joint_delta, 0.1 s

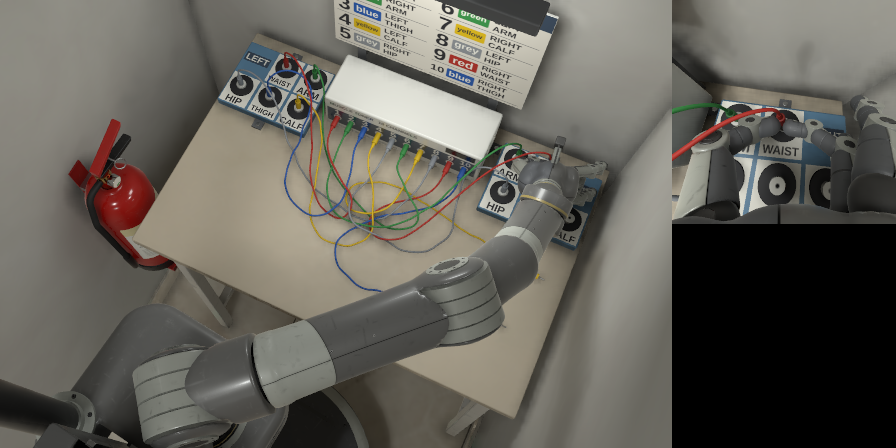R joints 44 79 30 67 39 8 -8, 844 -271 61, 70 8 -71, 17 -98 6, 2, tips 0 -17 161, 30 95 176, 0 9 159, -30 95 177. Torso joints 946. Base. Camera 61 -271 1470, 29 21 -93, 52 -85 -3

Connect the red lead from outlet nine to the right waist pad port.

R495503483484499531508498t500519487i500500500m500478486r500500500 B500500500
